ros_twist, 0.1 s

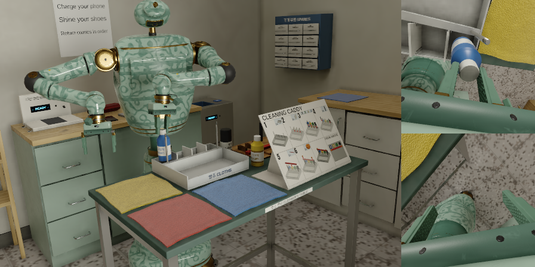R 273 -333 114, 16 -4 -99, -29 -96 0, 110. L 370 -80 186, 7 -12 -99, 26 -96 13, 31. Base. Camera 1879 -486 610, -90 35 -27, 37 93 -5

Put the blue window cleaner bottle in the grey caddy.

right_twist: {linear: {x: 0.000, y: 0.000, z: 0.000}, angular: {x: 0.00, y: 0.00, z: 0.00}}
right_gripper: {position: 0.110}
left_twist: {linear: {x: 0.003, y: -0.002, z: -0.021}, angular: {x: 0.00, y: 0.00, z: 0.00}}
left_gripper: {position: 0.000}
cmd_vel: {linear: {x: 0.000, y: 0.000}, angular: {z: 0.00}}
